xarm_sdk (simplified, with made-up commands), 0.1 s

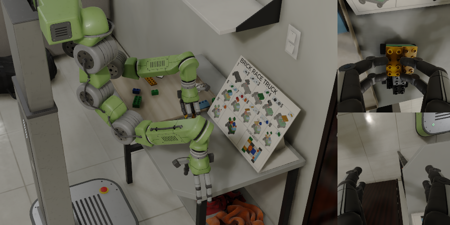R 311 -529 101, 0 0 -100, 14 99 0, 126, tips 18 -74 147, 18 74 147, -18 74 147, -18 -74 147. L 483 -125 62, 3 -13 -99, -15 -98 13, 20, tips 18 18 130, 18 -18 129, -18 -21 130, -18 21 131. Base. Camera -322 -1700 1439, 32 72 -61, 91 -41 0
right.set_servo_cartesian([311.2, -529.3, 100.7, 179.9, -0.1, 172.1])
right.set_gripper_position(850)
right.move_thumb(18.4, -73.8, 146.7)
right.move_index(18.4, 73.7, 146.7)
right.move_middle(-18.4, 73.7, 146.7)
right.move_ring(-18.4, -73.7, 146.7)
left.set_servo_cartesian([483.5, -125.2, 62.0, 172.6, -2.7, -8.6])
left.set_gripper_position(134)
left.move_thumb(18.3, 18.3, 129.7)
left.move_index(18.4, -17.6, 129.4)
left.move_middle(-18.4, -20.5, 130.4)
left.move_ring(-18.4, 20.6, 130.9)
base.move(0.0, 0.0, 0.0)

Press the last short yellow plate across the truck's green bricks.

right.set_servo_cartesian([311.3, -529.5, 100.7, 179.9, -0.1, 172.1])
left.set_servo_cartesian([483.5, -125.7, 60.1, 172.6, -2.7, -8.7])
left.set_gripper_position(35)
left.move_thumb(18.3, 15.8, 128.4)
left.move_index(18.4, -13.4, 127.7)
left.move_middle(-18.4, -12.0, 126.5)
left.move_ring(-18.4, 11.2, 126.7)
base.move(0.1, 0.0, 0.0)
